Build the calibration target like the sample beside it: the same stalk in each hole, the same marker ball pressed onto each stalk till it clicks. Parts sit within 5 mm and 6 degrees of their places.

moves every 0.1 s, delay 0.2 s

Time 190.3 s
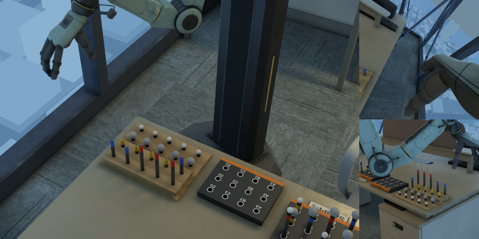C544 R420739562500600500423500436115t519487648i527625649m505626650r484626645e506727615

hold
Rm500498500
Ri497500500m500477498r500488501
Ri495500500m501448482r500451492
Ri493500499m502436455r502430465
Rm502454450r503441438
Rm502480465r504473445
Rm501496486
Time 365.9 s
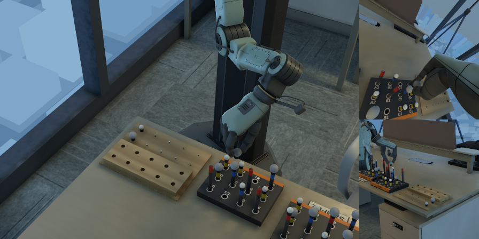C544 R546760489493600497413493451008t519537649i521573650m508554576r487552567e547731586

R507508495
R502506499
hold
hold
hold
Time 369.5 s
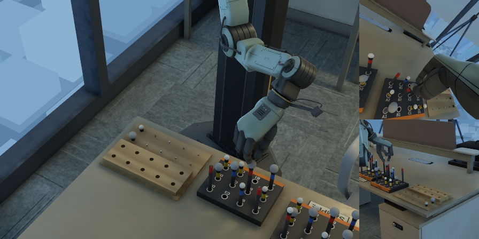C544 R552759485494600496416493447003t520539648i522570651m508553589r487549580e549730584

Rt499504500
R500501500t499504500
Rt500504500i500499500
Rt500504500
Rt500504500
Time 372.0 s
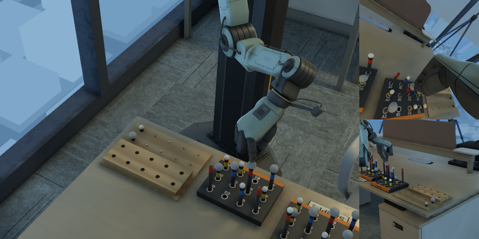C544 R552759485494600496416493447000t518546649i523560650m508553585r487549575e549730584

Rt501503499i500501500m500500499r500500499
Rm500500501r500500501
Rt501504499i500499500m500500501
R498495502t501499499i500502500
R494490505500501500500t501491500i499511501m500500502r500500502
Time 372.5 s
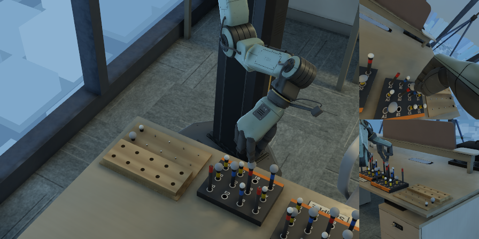C544 R552759485494600496416493447000t518547649i523563650m508553586r487549576e549730584

R487494511500503500500t501484500i498520501m500500503r500500502
R479503517500505500500i498516500r500500502
R470509524500507500500
R464512530500508500500i499502499
R462513532500508501500
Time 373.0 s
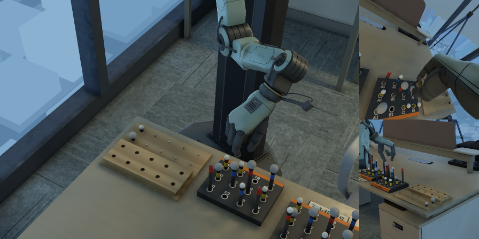C544 R543759493494600496412493453016t519532648i521580651m508553589r487549579e544734590

R461513532501509501500
R461514532501509500500
R462515532500509500500
R461515532500509501500
R461515532500509501500
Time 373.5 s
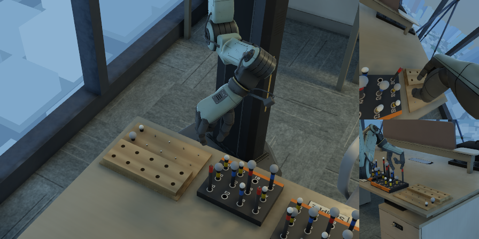C544 R521766511494600497405494468017t519531648i520581650m508553589r487549579e536739607

R462515532501509501500
R462515532501509501500
R462515531500509501500
R462515532500509501500
R462516532500509501500
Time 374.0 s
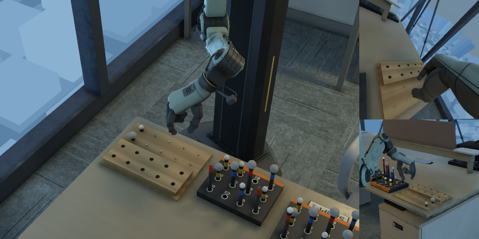C544 R499775530494600499401493485017t519531648i520581650m508553589r487549579e532741623

R462516532500509501500
R462516531500509501500
R463516530500508501500
R467515527501507501500
R473513522501507501500
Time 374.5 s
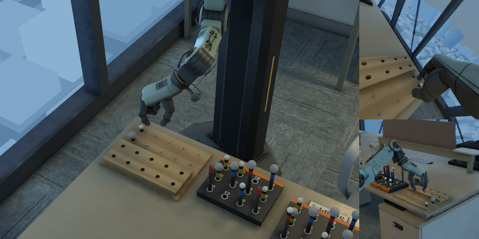C544 R480783546494600499400494500017t519531648i520581650m508553589r487549579e533741633

R483512514500505501500
R491511507
R497507503
R499502500
hold
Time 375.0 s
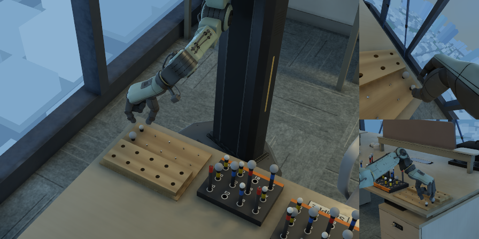C544 R470790555493600500401493508017t519531648i520581650m508553589r487549579e535741637

hold
hold
R500508500t500503500i500497500
R500515500t500505500i501495500
R500514500i501495500
R500510500t500504500i501495500
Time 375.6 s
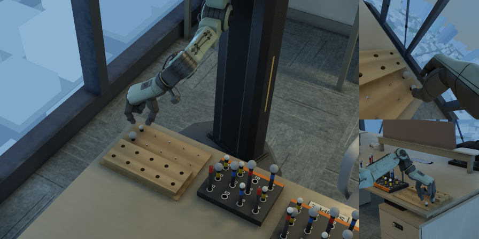C544 R470791555493600500401493508016t519531648i520580650m508553589r487549579e535741637

Rt500503500i500495500
R500501500t500503500i500495500
Rt500503500i500495500
Rt500504500i501495500
Rt500504500i501494500
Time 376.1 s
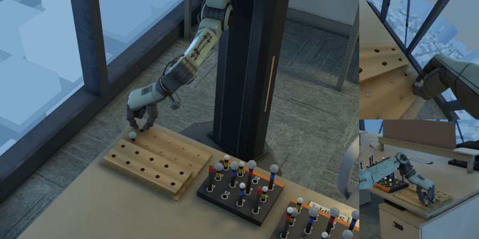C544 R470796555493600500401493508005t520538648i521571650m508553589r487549579e535741637

Rt500502500i501497499
R500499499t500506498i501493497m500500497r500500498
R503493496t501510497i501490496m500500496r500500496
R506486492500498500500i501491497
R514483483500496500500t502511497i502490497m500500496r500500497
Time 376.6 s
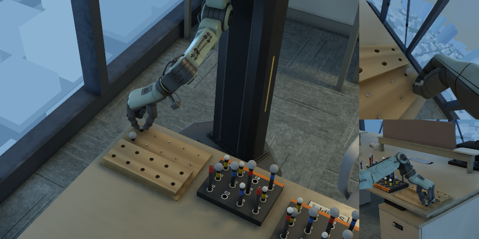C544 R470795554493600500401493508002t519539649i522568650m508553588r487549578e535741636

R522483474500494500500m500500496r500500497
R527482467500492500500t502510497m500500496r500500497
R530481463500492499500i501490497m500500496r500500497
R531481462501492499500m500500496r500501497
R531481462500491499500
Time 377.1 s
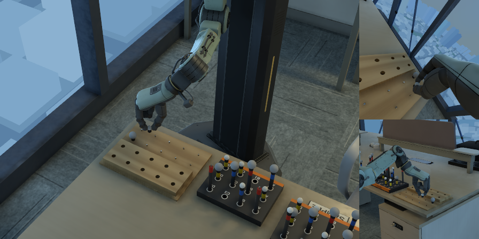C544 R479787543492600499400492500001t519540648i522568650m508553582r487549573e533741632

R531481462500491499500m500500497r500501497
R532481461500491499500
R532481461500491499500m500501498r500501498
R531482462500491499500
R531482462500491500500m500501499r500502499
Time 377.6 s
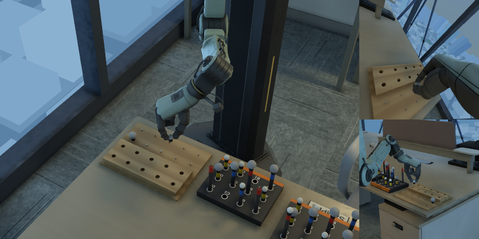C544 R496776522493600499402493483002t519540648i522568650m508553577r487550569e531741616

R532483461500491500500
R531483462499491499500
R529484464499492499500
R525487469500493499500
R520491476500494499500
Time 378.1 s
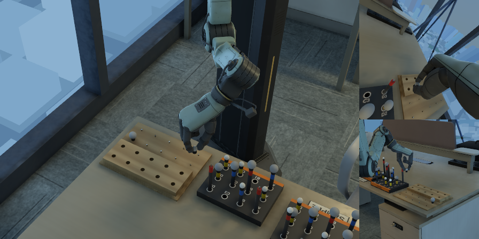C544 R514766500493600498406492467002t519540648i522568650m508554576r487552568e535737597

R513498485
R507503492499498500500
R502503497
hold
R500500500
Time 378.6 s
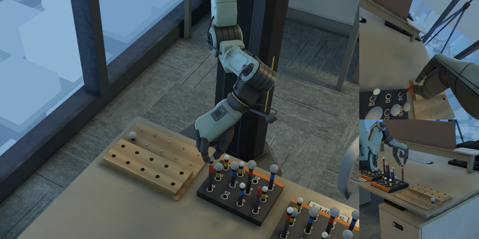C544 R524763488493600498409493458002t519540648i522568650m508554576r487552568e539733587

hold
R500500500
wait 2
R499501500
R499502499
R500503499
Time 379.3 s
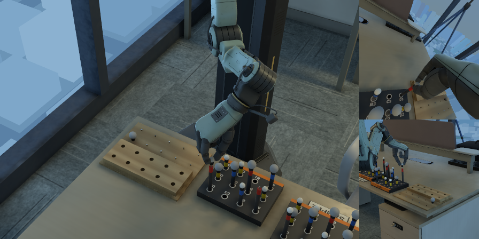C544 R524763488493600497410493458002t519540648i522568650m508554576r487552568e539733588

R500503499t503510498
R500504501499500500500
R499505502498500499500
hold
R500500500499500500500
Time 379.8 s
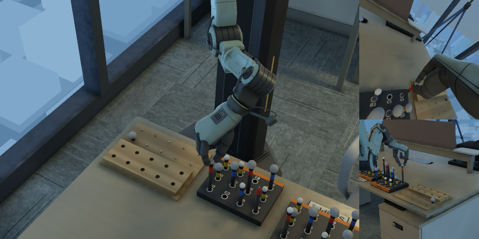C544 R524765488494600496410493458002t520540649i522568650m508554576r487552568e538734589

hold
hold
R500501500t501508498i501493498
Rt500503499i500498499
Rt500499500i500501500
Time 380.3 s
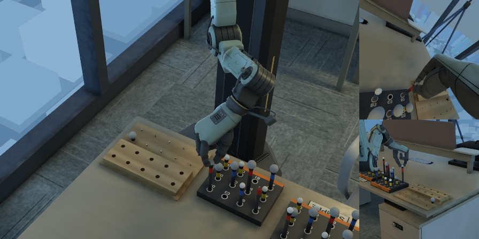C544 R524766488494600495410492458002t521540649i522568650m508554576r487552568e538734589

hold
Rt500499500
Rt500499500i500501500
R500496500t500497500i499503500
R500491500t500496500i499504500
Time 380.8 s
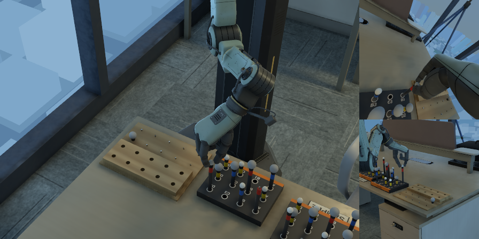C544 R524766488494600495410492458005t520538649i522570651m508554576r487552568e538734589

R500489501501500500500t500497500m500499502r500499502
R501490502503500500500t500501500i500503500m500501505r500498506
R501494501m500500506r500499506
Rm500497507r500499507
Rt499501500m500498507r500499506
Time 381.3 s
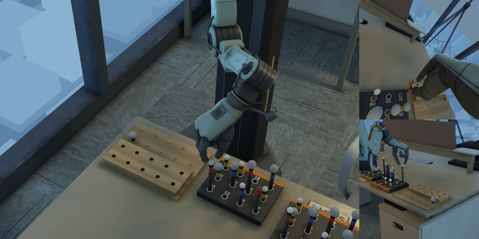C544 R524761488494600497409493458010t520535649i521575651m508554579r487550571e539733588

Rt499501500m500499506r500498505
Rt499503500i500497500m500501505
Rt500506500i501494500
R500501500t500506500i500494500r500500501
Rt500506500i501493500
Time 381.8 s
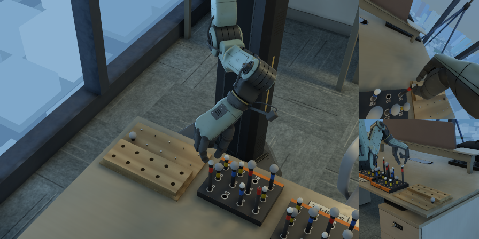C544 R524761488494600497409493458004t519539649i521573651m508552589r487548579e539733587

Rt500505500i501493500
Rt500505500i501493500
Rt500506499
Rt501509497i502489497m500500499r500500499
Rt501512496i502488496m500499496r500500496
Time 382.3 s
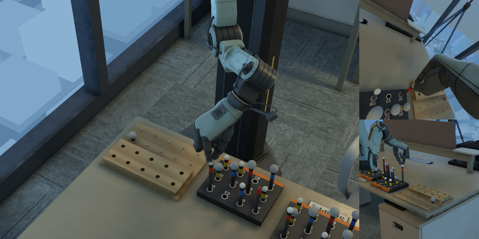C544 R524762488494600497409493458000t520547649i522563651m508553590r487549580e539733587

R499501500t500504499i500497499
Rt500503499i499500500m500500496r500500496
R500506501t500503499r500500499
R500511501t500504499i500499500m500501500r500500501
R500514501t500505498i501495498r500500501
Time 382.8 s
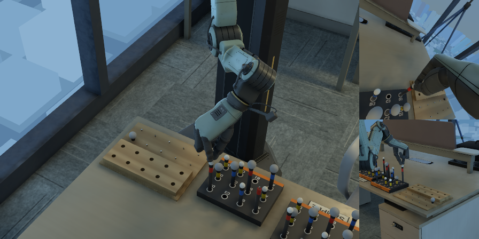C544 R524763488494600497409493458000t519547649i522562650m508552585r487549575e539733588

R500517503t501507498i502492497
R500518503
hold
R500513500502500500500t501507498
R500509500
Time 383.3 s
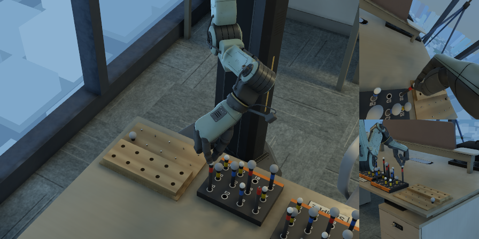C544 R524764489494600495409492458000t519549648i523562650m508553585r487549576e538734589

R500504499
R500499499
R500496500
R500493500
Rt501507498i500494498
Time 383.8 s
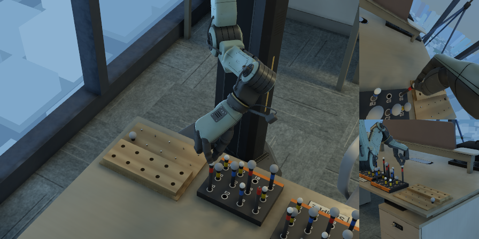C544 R524763488494600497409493458000t519550648i524561650m508553585r487549576e539734588

Rt502508498i500493498r500500499
Rt502509497i501491497m500500499
Rt503510497i502489496
R500499500t503512497i502488496r500501499
Rt503513496m500500499
Rt504514495i502487495m500500499
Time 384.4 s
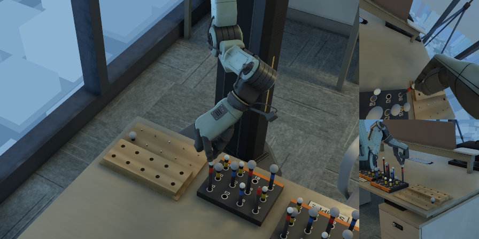C544 R524762488494600497409493458000t517549648i523562650m508553585r487549575e539733587

Rt503502500i500499500m500500497r500500498
Rt502501500m500499500r500499500
R499499500t502502499i500498499
R497495502t502497499i500504500m500500503r500500503
R494491505500501500500t502486500i498519503m500500504r500500504
R487496512500504500500t501480500i497525501m500500505r500500505
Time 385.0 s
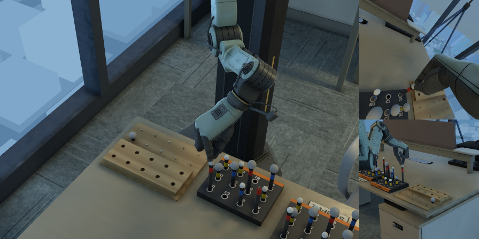C544 R523761489494600497409493458000t517546649i523561650m508552584r487549575e539733587

R480504519500505500500t501482500i497526501
R472510526500507500500i498515498
R466514531500508500500i499504498
R464516533500509500500t500499500
R464516533500509501500
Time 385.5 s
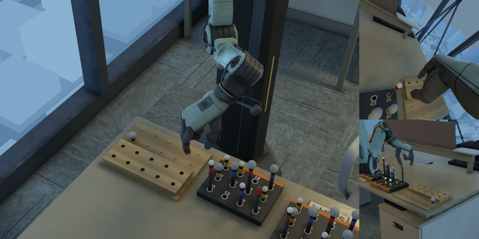C544 R511763500494600497405493468025t519526649i520588651m508552589r487549580e534737596

R464516532501509501500t500501500
R464517533501509500500
R464517533500509500500
R464517533500509501500
R465517533500509501500
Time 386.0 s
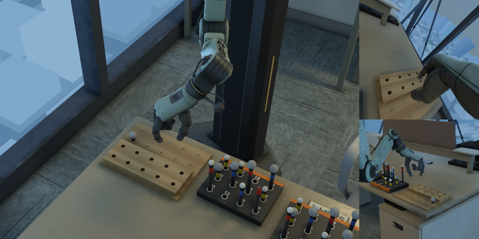C544 R493772517494600499402494483024t519526649i520586650m508552589r487549580e531740608

R465518532500509501500
R465518532501509501500
R466518531501509501500
R470516527500508501500
R476514522500506501500
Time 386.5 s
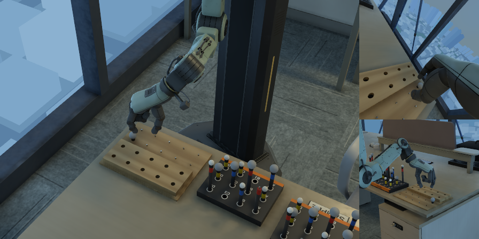C544 R473781536494600500400494501024t519526649i520586650m508552589r487549580e530741621

R485513514500504501500
R493511506
R498506501
R499502500
R500500500
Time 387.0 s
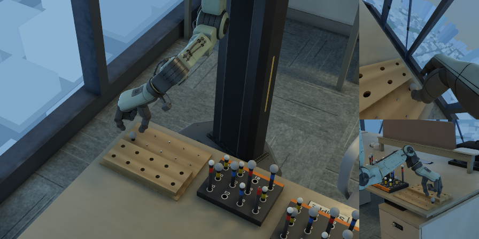C544 R463789544493600500401493509024t519526649i520586650m508552589r487549580e531741625

hold
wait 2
R500508500t500503500i500497500
R500515500t500505500i500496500
R500514501i500495500
R500510500t500504500i501495500
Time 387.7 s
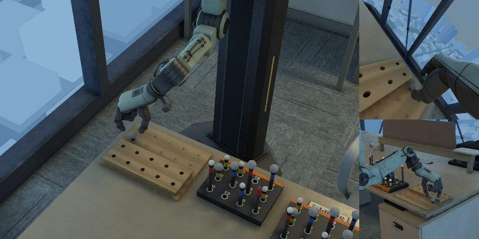C544 R463791544493600501401493509022t520528649i520585650m508552589r487549580e531741625

R500505500500501500500t500504500i501495500
Rt500504500i501495500
Rt500504500i500496500
Rt500504500i500496500
Rt500504500i500496500
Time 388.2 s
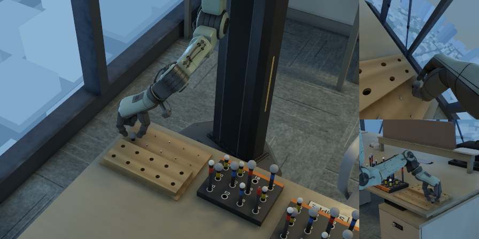C544 R463795544493600501401493509012t520534649i521578650m508552589r487549580e531741625

Rt500499500i501495500
R500499500t500503499i501497499
R501490499500499500500t500507498i501494498m500500497r500500497
R505480496500498500500t501512497i501491497m500500496r500500496
R515474488500497500500
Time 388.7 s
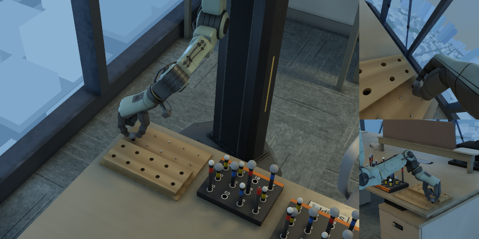C544 R463794544493600501401493509009t520535649i521574650m508552589r487549580e531741625

R524471480500495500500m500500496r500500497
R531472474500494500500i501490497m500500496r500500497
R536474471501494499500m500500496r500500497
R538476469501494499500m500500496r500500497
R538477468500494499500m500500496r500501497
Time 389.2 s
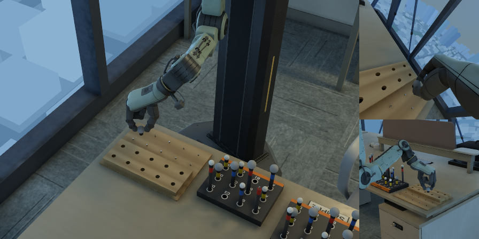C544 R475779535492600500400492501007t519537648i521574650m508552582r487549574e530741620

R539479468500494499500
R540480467500494499500m500501497r500501497
R540481467500494499500
R540482467500493499500
R540483467500493499500t502510498m500501499r500501498
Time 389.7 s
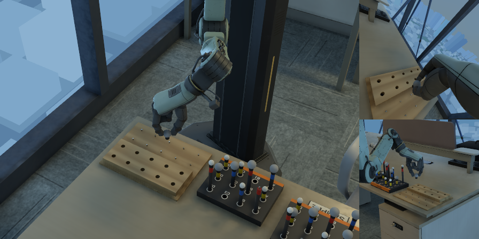C544 R497767517493600499401493490007t519537648i521574650m509553577r487550569e532739604

R540484467500494499500
R540485466500494500500
R540486466500494500500
R541487467500494499500
R541489467500493499500
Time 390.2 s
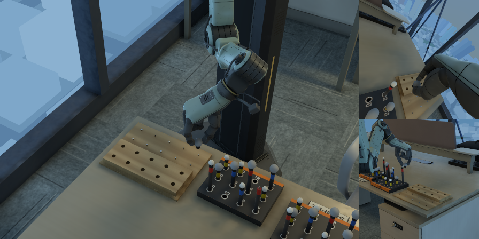C544 R519758498492600499403492477008t519537649i521574650m509554576r487551567e539733587

R541491466499493499500
R541494466499494499500
R541498466499494499500
R539503468499494499500
R532511474500495499500
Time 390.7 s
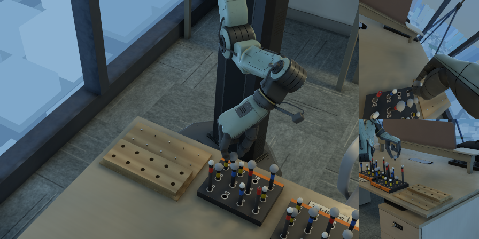C544 R542753478493600498406493466008t520537649i521574650m509554576r487551567e550723571

R522518482500496500500
R511519491499497500500
R503516497499498499500
R499509500
hold
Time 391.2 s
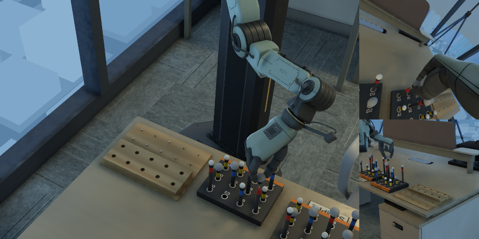C544 R555760468493600498409493459008t520537649i521574650m509554576r487551567e555717565

hold
R500501500
hold
hold
hold
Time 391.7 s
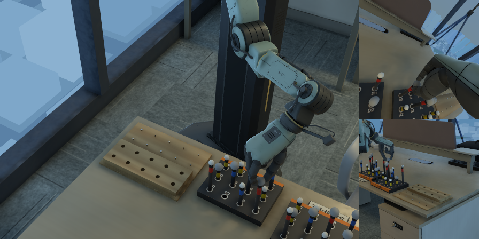C544 R555762468494600498409493459008t520537649i521574650m509554576r487551567e555718566

R500500501
hold
R500501501
R500502500
R500502500t503511497i501491498r500501500
R500502500
R500504500
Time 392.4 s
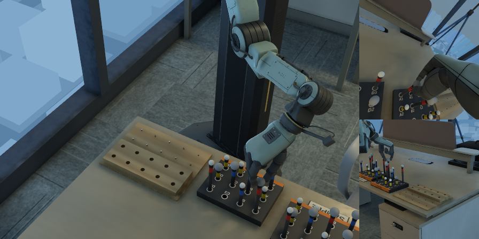C544 R556763468494600498409493459008t520537649i521574650m509554576r487551567e555718566

R500505500
hold
hold
Rt501509497
hold
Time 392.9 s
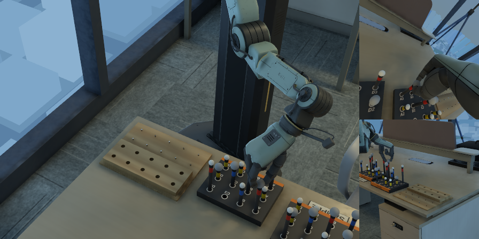C544 R556765468494600498409493459008t521538648i521574650m509554576r487552567e555718566

Rt500507498i501492498
R500501500t500503500i500498500
Rt500500501i500501500
Rt501500500
Rt501499500i500501500
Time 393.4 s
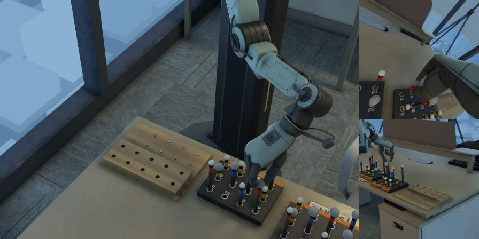C544 R556765468494600498409493459009t520537649i521575651m509554576r487552567e555718566

hold
Rt500497500i500503500
R500494500t500496499
R500488500t500497500i500503500m500499502r500499502
R500486500t499500500i499501499m500501505r500498506
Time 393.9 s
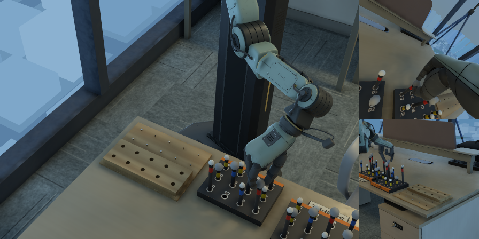C544 R556764468494600498409493459014t521534649i521578651m509554576r487552567e555718566

R500487501m500498509
Rt499501500m499499508r500499507
R500498500m499500505r500499506
Rm500500503r500499506
R500499500499500500500m500500503
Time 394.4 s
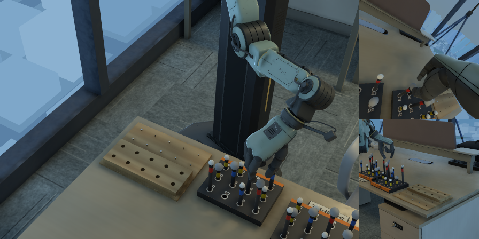C544 R556759468494600498409493459014t520533649i520580650m508553585r487549576e555718565

hold
Rm500500502
Rt499501500i500499500m500500502
R500501500t500505500i501496500
R500502500t500505500
Rt500504500i500496500
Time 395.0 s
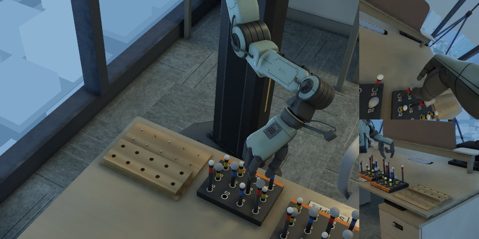C544 R556759468494600497409493459013t519534649i520579650m508552589r487549580e555718566

Rt500504500i500496500
Rt500504500i500496500
Rt500504500i501496500
Rt500504500i501496500
Rt499504500i500496500
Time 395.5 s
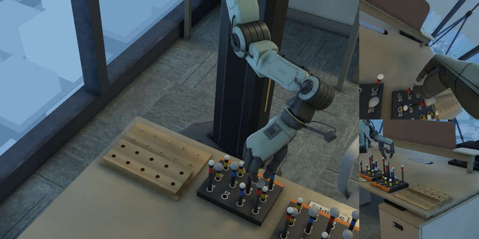C544 R556759468494600497409493459002t520541649i521573650m508552590r487549580e555718566

Rt499504500i500496500
R500501500t500504500i500496500
Rt500505500i500495500
Ri500495500
Rt500503499i500497499
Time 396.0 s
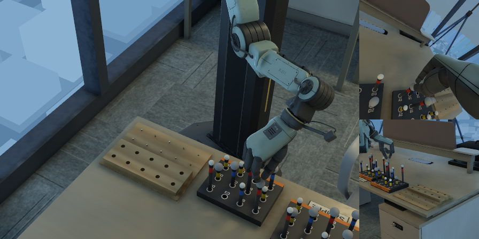C544 R556760468494600497409493459000t519547649i522567650m508553590r487549580e555718566

R500501500t502516494i503484494m500500497r500500498
R499506501t502520492i503480492m500499496r500500496
R499511501t501512496i502489496
R500513502t501503499i501497499m500500496r500500497
R500517503t501506499i501493498m500500496r500500497
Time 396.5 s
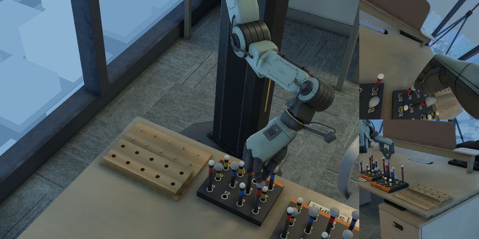C544 R556761468494600496409493459000t519551648i522564650m508552586r487549577e555718566

R499518503r500501497
R499517502m500501500r500500499
R499514501r500500501
R499510500m500500502r500500502
R499505500
